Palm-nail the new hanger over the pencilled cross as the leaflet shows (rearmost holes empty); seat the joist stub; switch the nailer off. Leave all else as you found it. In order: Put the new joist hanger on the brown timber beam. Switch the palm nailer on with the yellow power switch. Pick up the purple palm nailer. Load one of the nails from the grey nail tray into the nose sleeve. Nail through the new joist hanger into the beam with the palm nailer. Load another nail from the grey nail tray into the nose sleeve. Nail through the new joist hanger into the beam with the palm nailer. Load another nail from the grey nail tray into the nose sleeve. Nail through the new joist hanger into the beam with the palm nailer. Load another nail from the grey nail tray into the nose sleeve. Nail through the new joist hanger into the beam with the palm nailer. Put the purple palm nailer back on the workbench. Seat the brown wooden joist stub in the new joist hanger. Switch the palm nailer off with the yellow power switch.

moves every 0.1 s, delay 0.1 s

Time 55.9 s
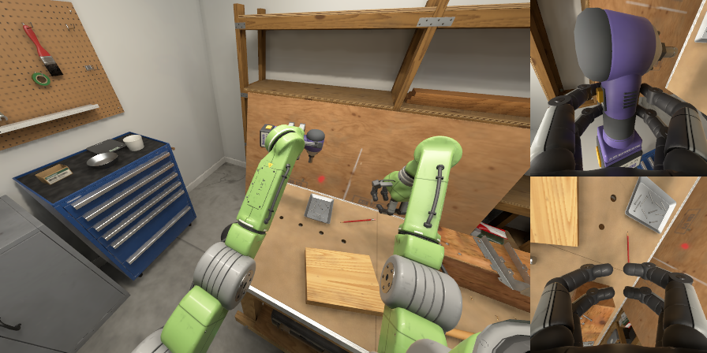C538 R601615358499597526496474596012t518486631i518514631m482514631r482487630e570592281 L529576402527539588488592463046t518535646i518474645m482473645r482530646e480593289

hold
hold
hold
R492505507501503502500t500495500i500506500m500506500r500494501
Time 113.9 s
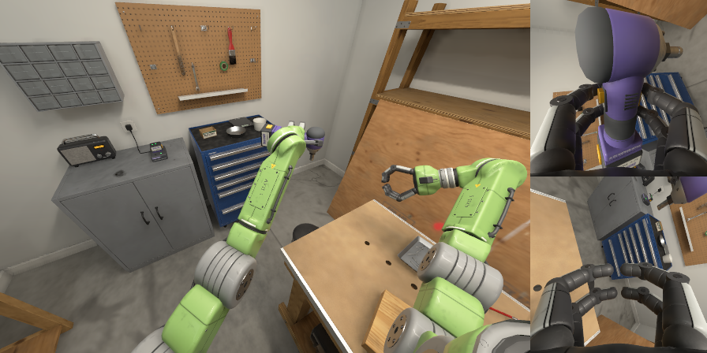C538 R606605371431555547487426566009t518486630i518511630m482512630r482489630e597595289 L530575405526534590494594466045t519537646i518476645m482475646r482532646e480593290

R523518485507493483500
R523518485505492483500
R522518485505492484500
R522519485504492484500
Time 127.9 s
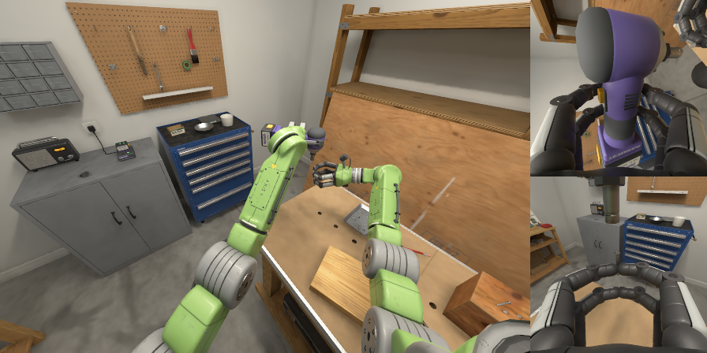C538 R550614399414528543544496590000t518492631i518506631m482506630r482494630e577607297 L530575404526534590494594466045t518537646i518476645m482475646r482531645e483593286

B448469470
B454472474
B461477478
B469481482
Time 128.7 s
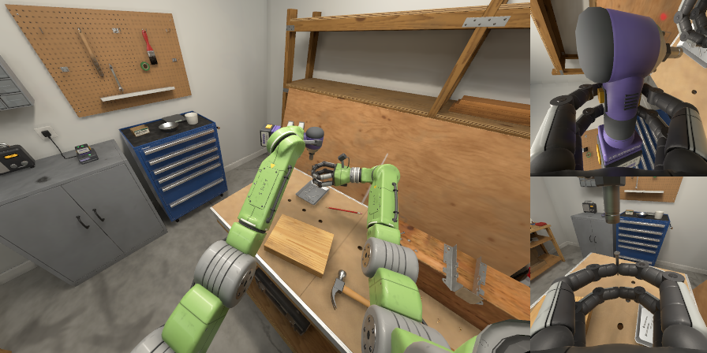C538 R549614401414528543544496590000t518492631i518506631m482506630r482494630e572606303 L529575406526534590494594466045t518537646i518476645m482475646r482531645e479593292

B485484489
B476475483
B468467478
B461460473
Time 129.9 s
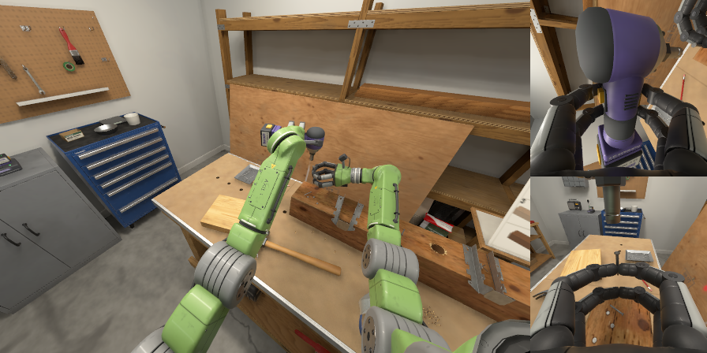C538 R550614399414528543544496590000t518492631i518506631m482506630r482494630e577607298 L530575405526534590494594466045t518537646i518476645m482475646r482531645e483593288

B476476483
Rt500504498i500493495 B485484489
B493492495
B497495497
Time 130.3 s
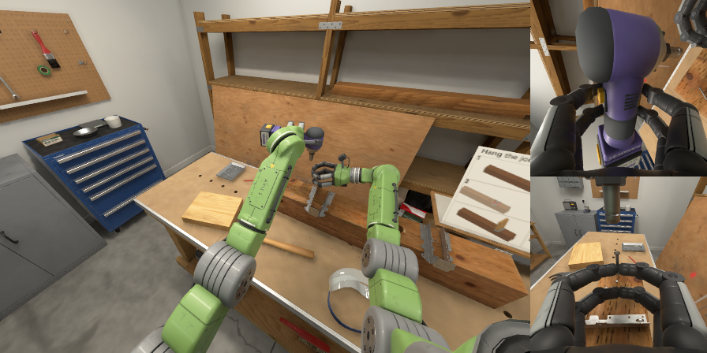C538 R549614400414528543544496590000t518492631i518506630m482506630r482494630e571607303 L529575406525534590494594466045t518537646i518476645m482475646r482531645e478593291

B494490494
Li499533486m499535485r499456479 B489480489
B484471484
B479463479
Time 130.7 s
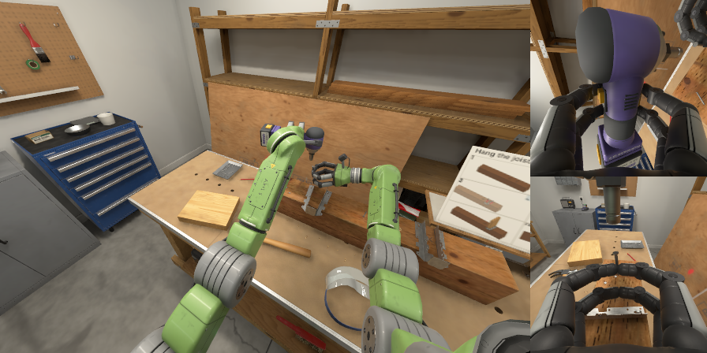C539 R551614399414529543544496590000t518492631i518506630m482506630r482494630e579607298 L530576405526535590495594465045t518537646i518476645m482475646r482531645e485593287

B475456475
B472450472
B470448471
B469446470
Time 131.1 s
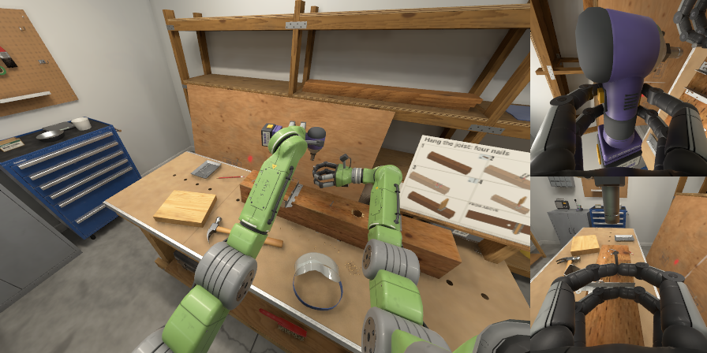C538 R550614399414528543544496590000t518492631i518506630m482506630r482494630e574607301 L530575404526534590494594466045t518536646i518476645m482475646r482531645e481593289

Lt501471491i499533485m499535484r499456479 B469446469
Li499533485m499535484r499456479 B469446469
Lt500471491i499533485m499535484r499456479 B470449471
Li499534485m499535484r499456479 B473453473
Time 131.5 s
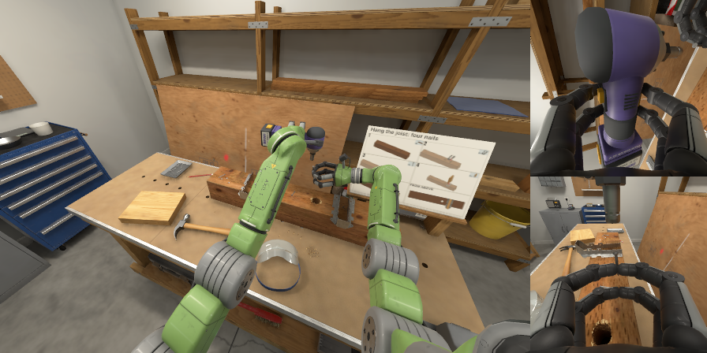C538 R550614399414528543544496590000t518492631i518506630m482506630r482494630e578607298 L530575405526534590494594466045t519536646i518476645m482475646r482531645e485593288

Li499534485m499535484r499456479 B477459476
Li499533485m499535484r499456479 B481466481
Li499533485m499535484r499456479 B485474486
Li499533485m499535484r499456479 B490483490
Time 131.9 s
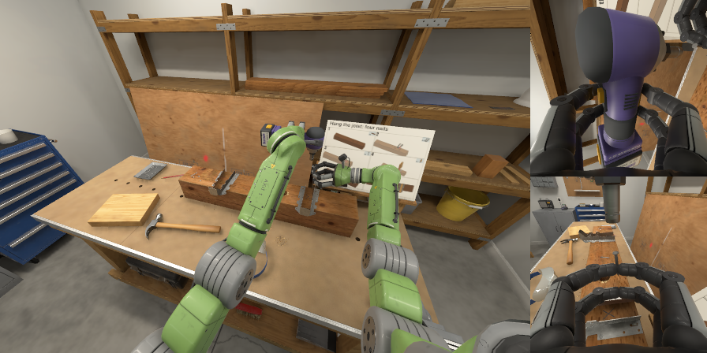C538 R549614400414528543544496590000t518492631i518506630m482506630r482494630e574607301 L529575405526534590493594466045t519536646i518476645m482475646r482531645e481593290

Li499533485m499535484r499456479 B496492495
Li499533485m499535484r499456479
Li499533485m499535484r499456479
Li499533485m499535484r499456479
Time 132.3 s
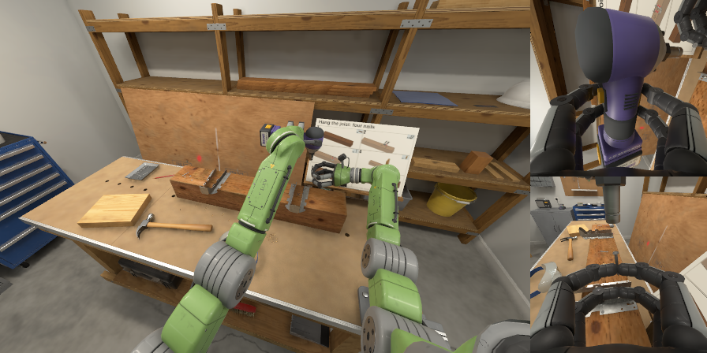C538 R549614400414528543544496590000t518492631i518506630m482506630r482494630e572607302 L529575405526534590494594466045t519536646i518476645m482475646r482531645e479593290

Li499533485m499535484r499456479
Li499533485m499535484r499456479
Li499533485m499535484r499456479
Li499533485m499535484r499456479
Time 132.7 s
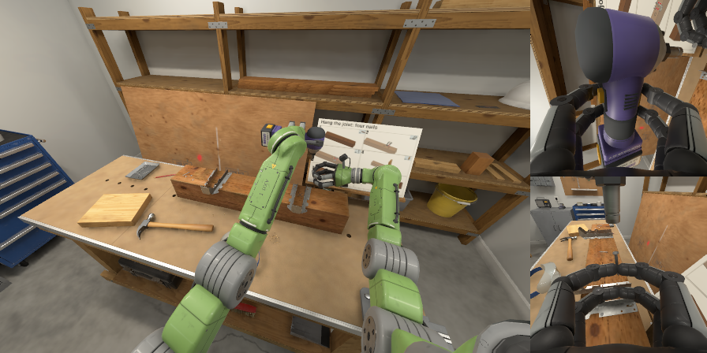C538 R550614399414528543544496590000t518492631i518506630m482506630r482494630e575607300 L530575405526534590494594466045t519536646i518476645m482475646r482531645e482593289

Li499533485m499535484r499456479
Li499533485m499535484r499456479
Li499533485m499535484r499456479
R498497497 Li499533485m499535484r499456479
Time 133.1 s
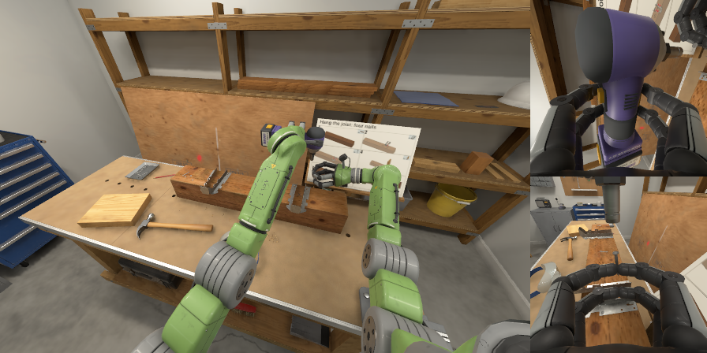C538 R550614400414528543544496590000t518492631i518506630m482506630r482494630e574607301 L530575405526534590494594466045t519536646i518476645m482475646r482531645e481593290

R496495498 Li499533485m499535484r499456479
R494494499 Li499533485m499535484r499456479
R492493499 Li499533485m499535484r499456479
R492494499 Li499533485m499535484r499456479
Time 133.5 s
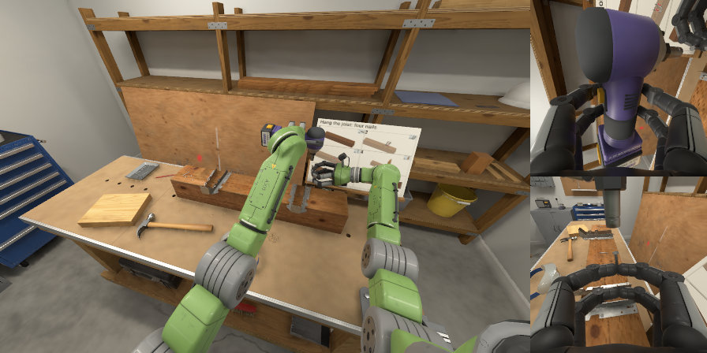C538 R549613400414528543544496590000t518492631i518506630m482506630r482494630e573606301 L530575405526534590494594466045t519536646i518476645m482475646r482531645e481593289

Li499533485m499535484r499456479
Li499533485m499535484r499456479
R499498497 Li499533485m499535484r499456479
Rt500505497i499494497 Li499533485m499535484r499456479
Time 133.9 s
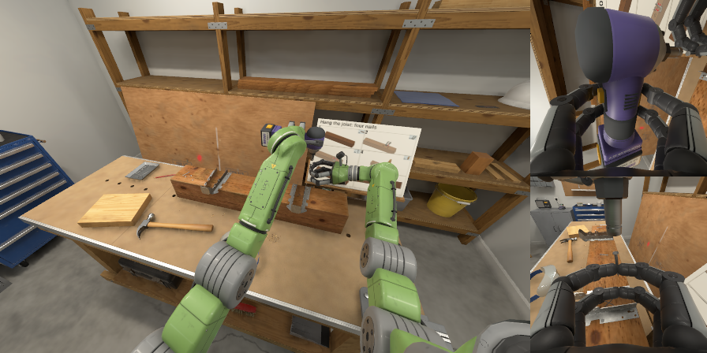C538 R547612400414528543544496590000t518492631i518506630m482506630r482494630e573606301 L530575405526534590494594466045t519536646i518476645m482475646r482531645e481593289

Li499533485m499535484r499456479
Li499533485m499535484r499456479
Li499533485m499535484r499456479
Li499533485m499535484r499456479
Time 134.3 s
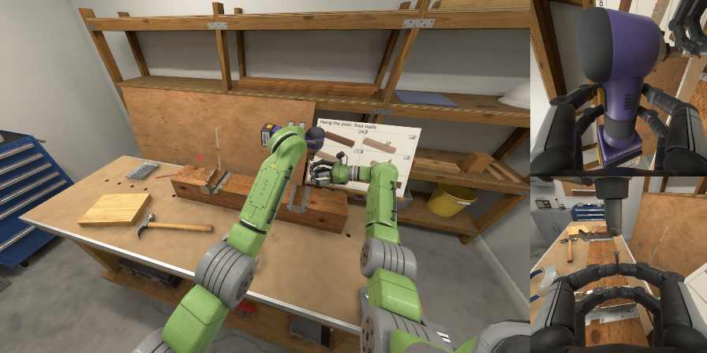C538 R547612400414528543544496590000t518492631i518506630m482506630r482494630e573606301 L530575405526534590494594466045t519536646i518476645m482475646r482531645e481593289

R499497497499500500500t500503498i499495497m500495498r500505498 Li499533485m499535484r499456479
R499495496498500501500i499496498m500496498r500504498 Li499533485m499535484r499456479
R499494495497500501500t500502498i499497498r500503498 Li499533485m499535484r499456479
R498495496i499497498m500496498 Li499533485m499535484r499456479
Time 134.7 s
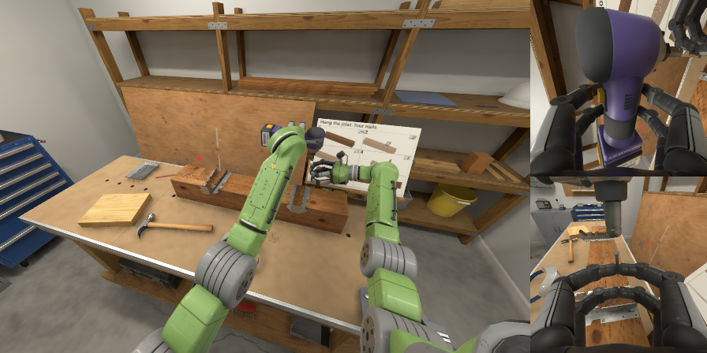C538 R547612400414528543544497590000t518492631i518506630m482506631r482494631e573606301 L530575405526534590494594466045t519536646i518476645m482475646r482531645e481593289

R498494497i499497498 Li499533485m499535484r499456479
R498494497i499497498 Li499533485m499535484r499456479
R499494497t500502499i499497498m500497498 Li498533485m499535484r499456479
R499495497i499497499r500503499 Li498533485m498535484r499456479
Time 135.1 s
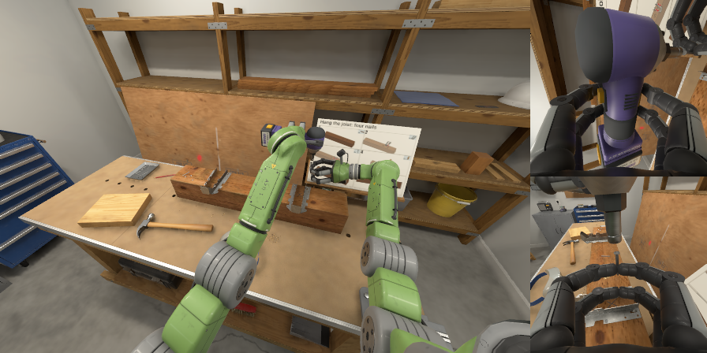C538 R547610400414529542544499590000t518492630i518506630m482506631r482494630e573605302 L530575405526534590494594466045t519536646i518476645m482475646r482531645e481593289

Ri499498499m500497499 Li498533485m498535484r499456479
Ri499498499 Li498533485m498535484r499456479
R498498497m500498499 Li498533485m498535484r499456479
Li498533485m498535484r499456479
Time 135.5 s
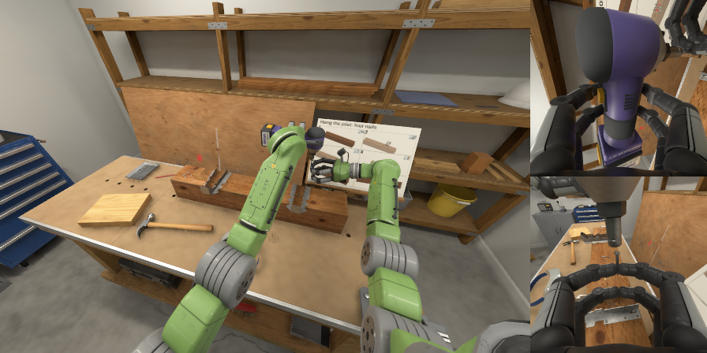C538 R547609400414529542544499590000t518492631i518506630m482506631r482494631e573605302 L530575405526534590494594466045t519536646i518476645m482475646r482531645e481593289

Rt500501499 Li498533485m498535484r499456479
Li498533485m498535484r499456479
Rr500502499 Li498533485m498535484r499456479
Li498533485m498535484r499456479
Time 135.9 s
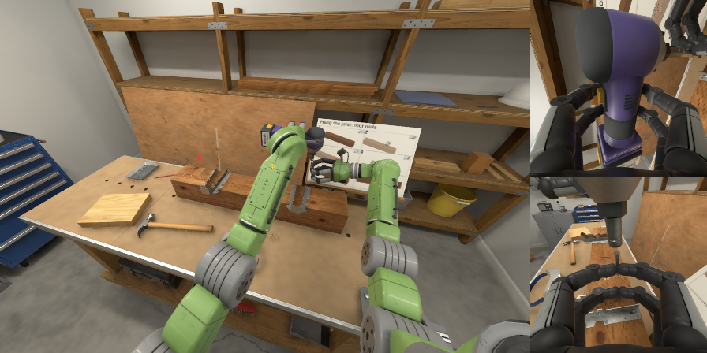C538 R547609400414529542544499590000t518492631i518506630m482507631r482494631e573605302 L530575405526534590494594466045t519536646i518476645m482475646r482531645e481593289

Li498533485m498535484r499456479
R499498497 Li498533485m498535484r499456479
Li498533485m498535484r499456479
Li498533485m498535484r499456479
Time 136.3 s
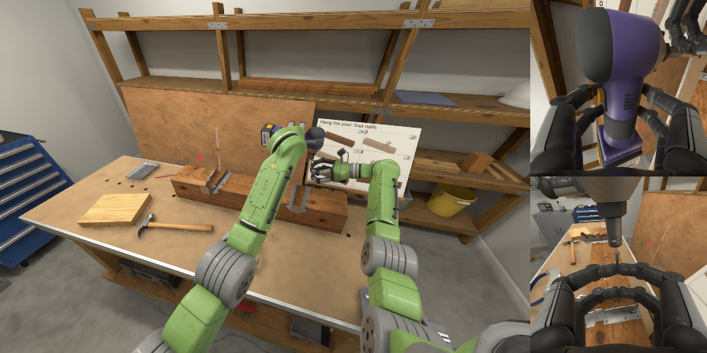C538 R547609400414529542544499590000t518492630i518506630m482507631r482494631e573605302 L530575405526534590494594466045t519536646i518476645m482475646r482531645e481593289

R499498497 Li498533485m498535484r498456479
Li498533485m498535484r498456479
Li498533486m498535484r498456480
R498497497 Li498533486m498535484r498456480
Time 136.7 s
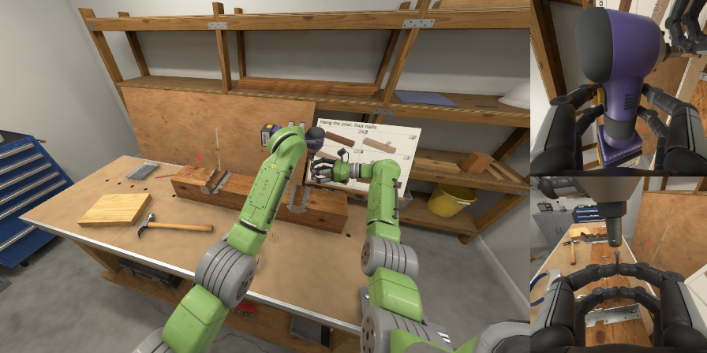C538 R547609400414529542544499590000t518492630i518506630m482507631r482494631e573605302 L530575405526534590494594466045t519536646i518476645m482475646r482531645e481593289

R498496496 Li498533485m498535484r498456479
R498495496 Li498533485m498535484r498456479
R498494497 Li498533485m498535484r498456479
R498494497 Li498533486m498535484r498456480
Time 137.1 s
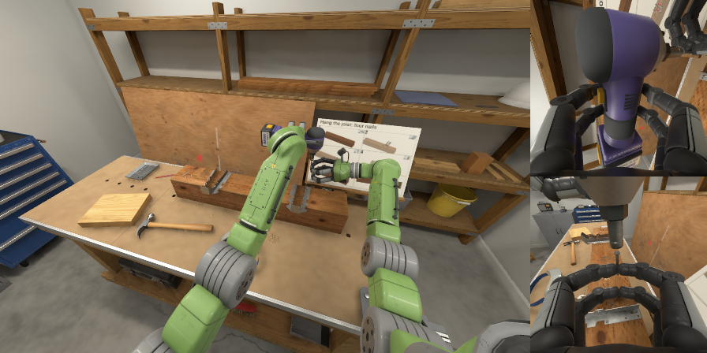C538 R547608399414529542544499590000t518492630i518506630m482507631r482494631e573605301 L530575405526534590494594466045t519536646i518476645m482475646r482531645e481593289

R498495497 Li498533486m498535484r498456480
Li498533485m498535484r498456479
Li498533485m498535484r498456479
Li498533485m498535484r498456479
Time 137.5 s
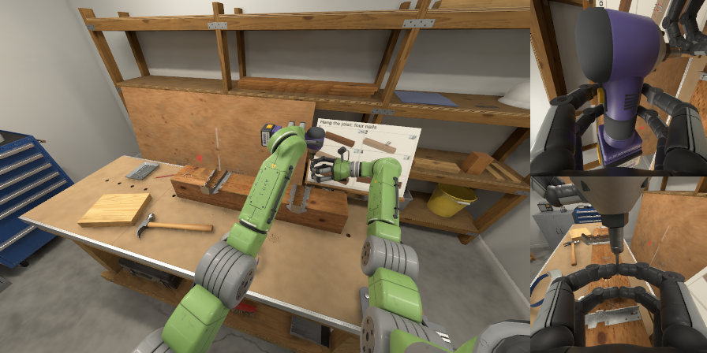C538 R547607399414529542544499590000t518492630i518506630m482507631r482494631e573604301 L530575405526534590494594466045t519536646i518476645m482475646r482531645e481593289

Li498533486m498535484r498456480
Li498533486m498535484r498456480
Li498533485m498535484r498456479
Li498533485m498535484r498456479
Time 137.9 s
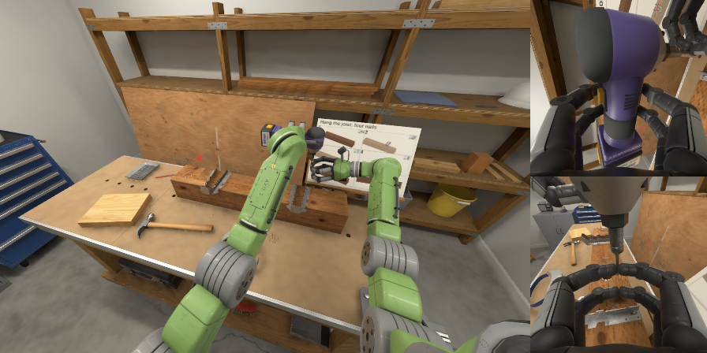C538 R547607399414529542544499590000t518492630i518506630m482507631r482494631e573604301 L530575405526534590494594466045t519536646i518476645m482475646r482531645e481593289

Li498533486m498535484r498456480
R498497498 Li498533486m498535484r498456480
Li498533486m498535484r498456480
R499497497 Li498533485m498535484r498456479
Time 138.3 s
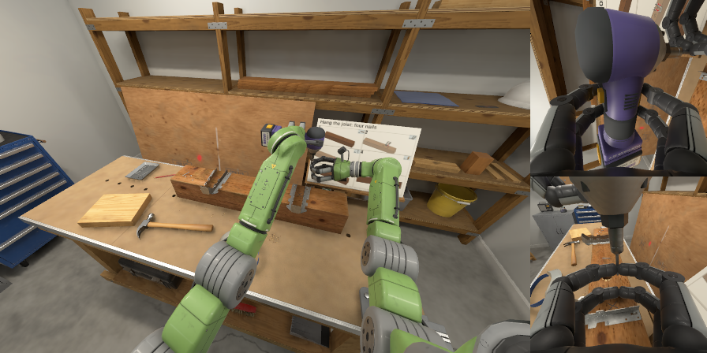C538 R547607399414529542544499590000t518492630i518506630m482507631r482494631e573604302 L530575405526534590494594466045t519536646i518476645m482475646r482531645e481593289

R499497497 Li498533485m498535484r498456479
R499496497 Li498533486m498535484r498456480
R498495497 Li498533486m498535484r498456480
Li498533486m498535484r498456480
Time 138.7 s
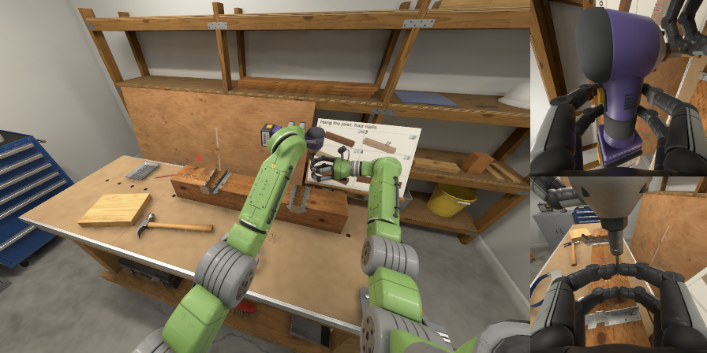C538 R547606399414529542544499590000t518492630i518506630m482507631r482494631e573604302 L530575405526534590494594466045t519536646i518476645m482475646r482531645e481593289

R498496497 Li498533486m498535484r498456480
Li498533486m498535484r498456480
R499497497 Li498533486m498535484r498456480
Li498533486m498535484r498456480
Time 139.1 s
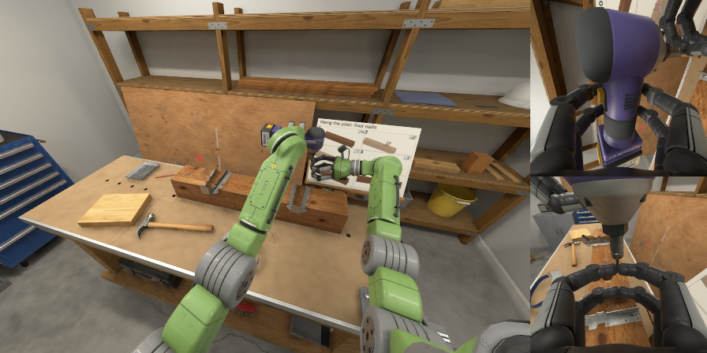C538 R547605399414529542544499590000t518492630i518506630m482507631r482494631e573604302 L530575405526534590494594466045t519536646i518476645m482475646r482531645e481593289

Rt500501500i500498499 Li498533485m498536483r498456480
Li498534485m498536483r498456480
Li498534485m498536483r498456480
Li498534485m498536483r498456480
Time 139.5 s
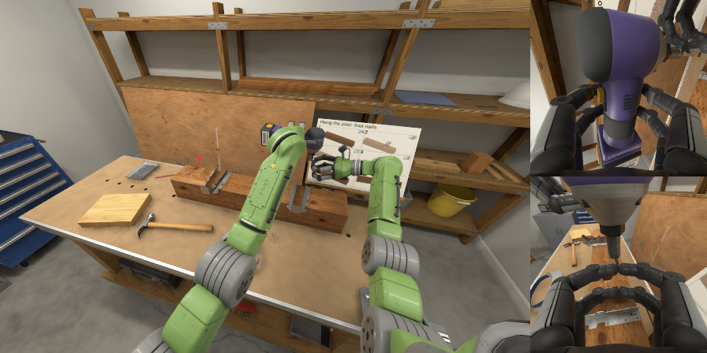C538 R547605399414529542544499590000t518493630i518508631m482507631r482494631e573603302 L530575405526535590493594466045t518536646i518476645m482475646r482531645e481593289

Li498534485m498536483r498456480
Ri500499499m500499499r500501499 Li498534485m498536483r498456480
Rt500499500i500500499m500501500r500499500 Li498534485m498536483r498456480
Rt500498500i500501500r500499500 Li498534485m498536483r498456480
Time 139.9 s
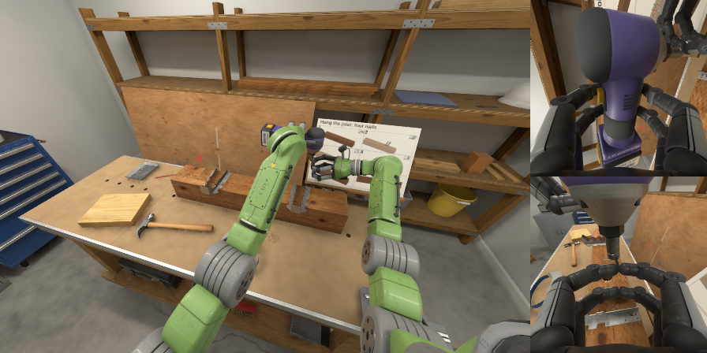C538 R547605399414529542544499590000t518493630i518508631m482507631r482494631e573603302 L530575405526535590493594465044t519536645i518476645m482475646r482531645e481593289

Rt500497500i500501499m500502500r500498500 Li498534485m498536483r498456480
Rt500497500i500501499m500503500r500497500 Li498534485m498536483r498456480
Rt500496500i500503499m500505500r500495500 Li498534485m498536483r498456480
Rt500495500i500505499m500506500r500493500 Li498534485m498536483r498456480
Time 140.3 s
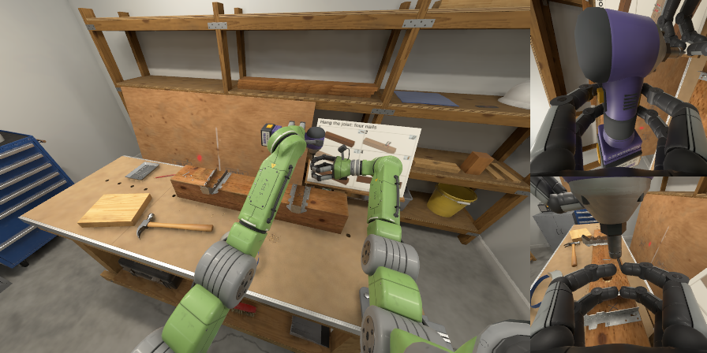C538 R547605399414529542544499590006t518490630i518511631m482509631r482491631e573603302 L530575405526535590494594466045t519536646i518476645m482475646r482531645e481593289

Li498534485m498536483r498456480
Ri500502500r500497500 Li498534485m498536483r498456480
Li498534485m498536483r498456480
Li498534485m498536483r498456480
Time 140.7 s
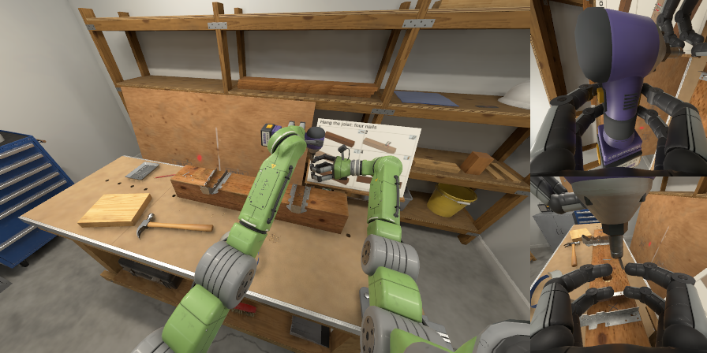C538 R547605399414529542544499590015t518485630i518516631m482514631r482485631e573604302 L530575405526534590494594466045t519536646i518476645m482475646r482531645e481593289

Ri500499500 Li498534485m498536483r498456480
Li498534485m498536483r498456480
Li498534485m498536483r498456480
Rt500499500i500501500m500502499r500499499 Li498534485m498536483r498456480
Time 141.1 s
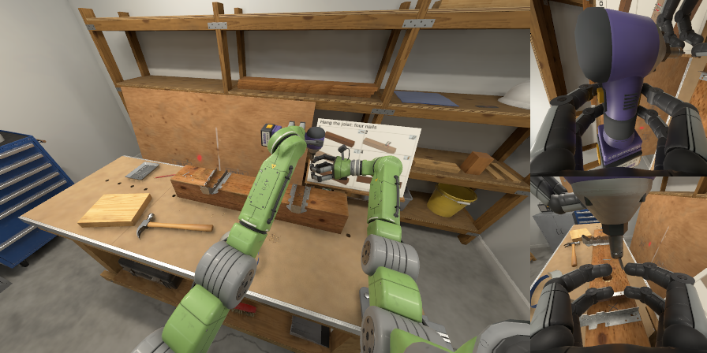C538 R547605399414529542544499590014t518485630i518515631m482515631r482485631e573604302 L530575405526534590494594466045t519536646i518476645m482475646r482531645e481593289

R501498496t500493500i500507500m500507499r500493499 Li498534484m498536483r498456480
R505498494t500488500i500513500m500513500r500487500 Li498534484m498536483r498456480
R510498492t500485502i500517502m500516502r500484502 Li498534484m498536483r498456480
R512497491t500486507i500518509m500518509r500482509 Li498534485m498536483r498456480
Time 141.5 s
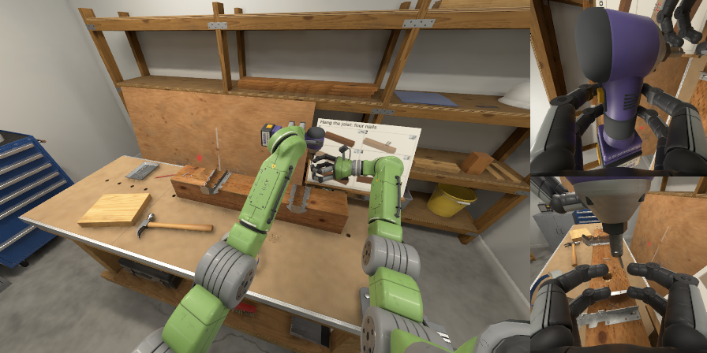C538 R548605399414529542544499590027t518478630i518521631m482521630r482479630e573604301 L530575405526534590494594466045t519536646i518476645m482475646r482531645e481593289

R515497489t500485514i500514514m500515514r500486514 Li498534485m498536483r498456480
R517495488t500483513i500516512m500517512r500484512 Li498534484m498536483r498456480
R518493488i500511507m500511507r500489507 L497499497i498534484m498536483r498456480
R519492488 L496504498499500500500i498534484m498536483r498456480
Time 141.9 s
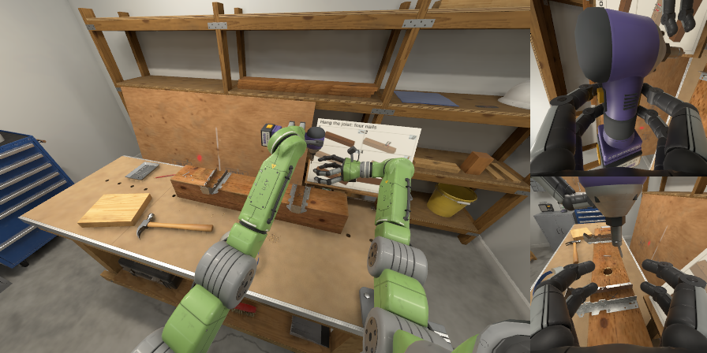C538 R555605395414529542544499590069t518457644i518543644m482543644r482458644e576603300 L530575405526534590494594466045t519536646i518476645m482475646r482531645e481593289

R513492491500500503500 L495509499498500501500i498534484m498536483r498456480
R505491495501500506500 L494511499i498534484m498536483r498456480
R496493499501500507500 L493513500499500501500i498534484m498536483r498456480
R491495502501500507500 L492514500498500501500i498534484m498536483r498456480
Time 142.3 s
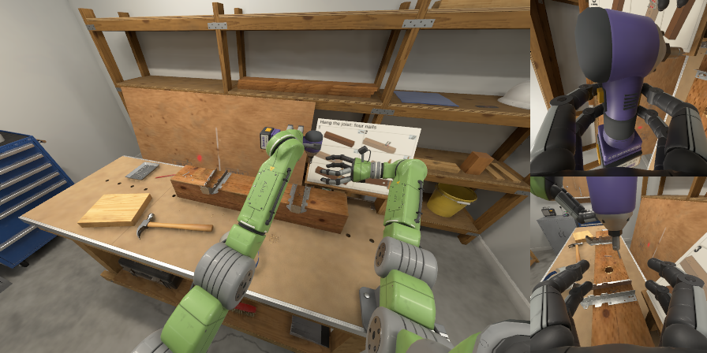C538 R561602393413525542544501590082t518451646i518549647m482549647r482451646e579602299 L529580406525536590493593464045t519536646i518476645m482475646r482531645e480595289

R488496503500500507500 L493513500498500501500i498534484m498536483r498456480
R488495503501500507500 L494513499498500501500i498534484m498536483r498456480
R488496503501500507500 L494513499498500501500i498534484m498536483r498456480
R488497503501500507500 L493512499i498534484m498536483r498456480
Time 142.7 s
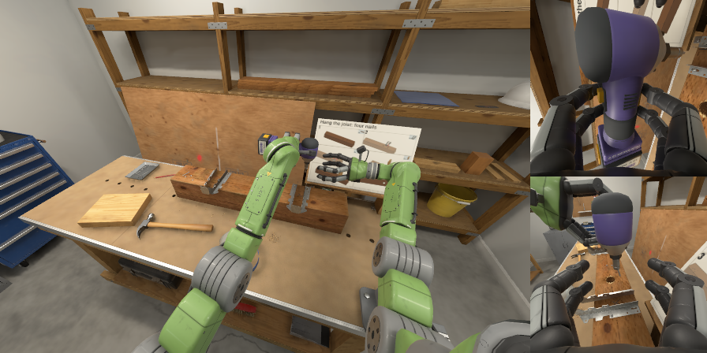C538 R558600395411517542544505590082t518451646i518549647m482549647r482451646e578603299 L527587407525539589492592462045t519536646i518476645m482475646r482531645e478597289

R488496503501500506500 L493512500498500501500i498534484m498536483r498456480
R488496503501500506500 L493512500i498534484m498536483r498456480
R488496503501501506500 L494513500498500501500i498534484m498536483r498456480
R489497502500501505500 L494514499i498534484m498536483r498456480
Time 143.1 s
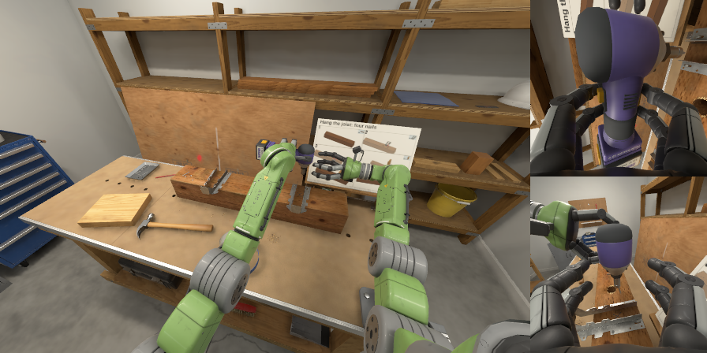C538 R553599398410507542543508590082t518451646i518549647m482549647r482451646e576604301 L524595408524542587490591459045t519536646i518476645m482475646r482531645e477600289

R489498502500500503500 L494513499498499501500i498534484m498536483r498456480
R489497502501500502500 L493512499i498534485m498536483r498456481
R490498502 L494509499499500501500i498534485m498536483r498456481
R491498501500500501500 L495507499i498534484m498536483r498456480
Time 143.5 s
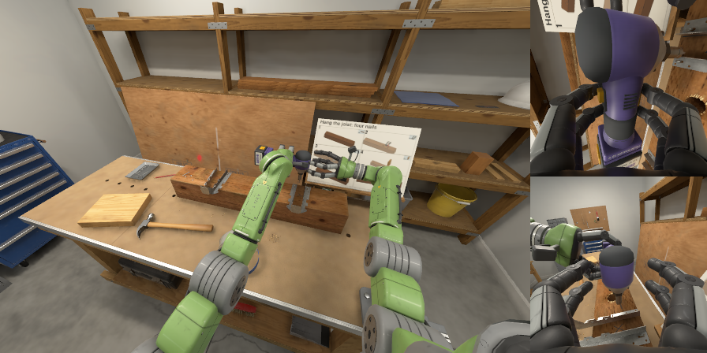C538 R548598400410502543543510590082t518451646i518549647m482549647r482451646e575605301 L522602409523545587489590457045t519536646i518476645m482475646r482531645e476602289

R492498500 L497501498499500500500i498534485m498536483r498456480
R494498499 Li498534485m498536483r498456480
R496498498 Li498534485m498536483r498456480
Li498534485m498536483r498456480
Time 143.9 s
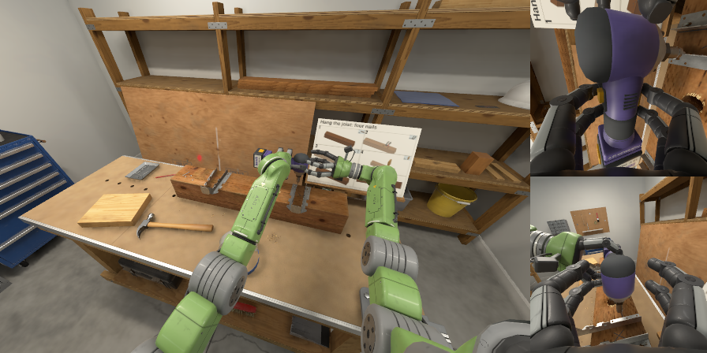C538 R546599401410501543542511590082t518451646i518549647m482549647r482451646e574605302 L521605410523546586489589455045t519536646i518476645m482475646r482531645e476602289

Li498534484m498536483r498456480
Li498534484m498536483r498456480
Li498534485m498536483r498456480
Li498534485m498536483r498456480
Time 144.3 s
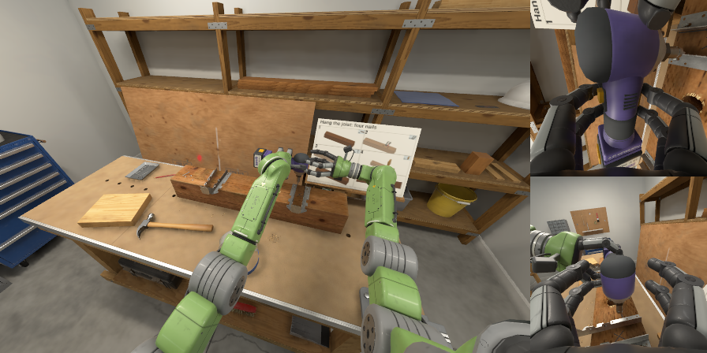C538 R545598401410501543542511590082t518451646i518549647m482549647r482451646e573605302 L521605410523546586489589455045t519536646i518476645m482475646r482531645e476602289

Li498534485m498536483r498456481
Li498534485m498536483r498456481
R497498498t500501500m500499500r500501500 L497496498i498534485m498536483r498456481
R494498501501500499500t500503500i500497500m500497500r500503500 L493497501501500499500i497534485m498536483r498456481
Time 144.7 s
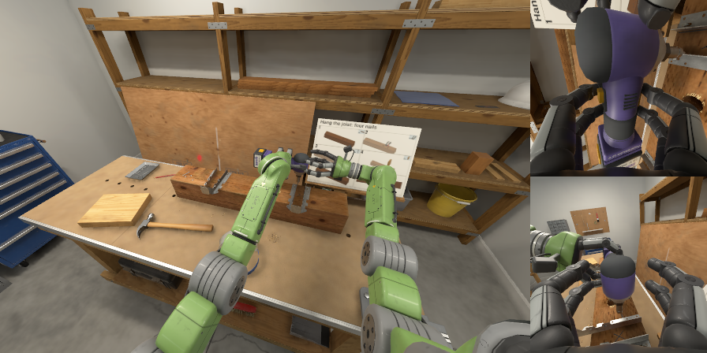C538 R546598401410501543543511590082t518451646i518549647m482549647r482451646e573605302 L521605410523546586489589455045t519536646i518476645m482475646r482531645e476602289

R491500505502500498500t500501500i500499500m500499500r500501500 L489500504502500499500i497534485m498536483r498456481
R490505506502500498500t500501500i500498500m500497500r500503500 L487505505502499499500i497534485m497536483r498456481
R490509504t500501500i500498500 L489508504502499499500i497534485m497536483r498456481
R493509501501500499500t500499500i500499500m500499500r500501500 L493508501i497534485m497536483r498456481
